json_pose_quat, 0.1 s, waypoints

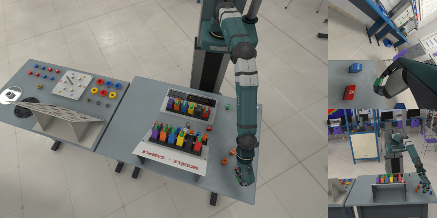R 810 107 73, 7 -18 -98, 93 37 0, 11, tips 16 29 124, 15 66 126, 7 45 63. Base. Camera 1026 -186 1044, -51 -10 -86, -11 99 -5
{"arm": {"position": [0.810, 0.107, 0.073], "rotation": [0.078, 0.557, 0.825, -0.055], "gripper": 0.011, "thumb": [0.016, 0.029, 0.124], "index": [0.015, 0.066, 0.126], "middle": [0.007, 0.045, 0.063]}, "base": [0.000, 0.000, 0.000]}

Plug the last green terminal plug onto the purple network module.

{"arm": {"position": [0.810, 0.107, 0.141], "rotation": [0.081, 0.554, 0.827, -0.056], "gripper": 0.000, "thumb": [0.018, 0.051, 0.117], "index": [0.018, 0.044, 0.118]}}
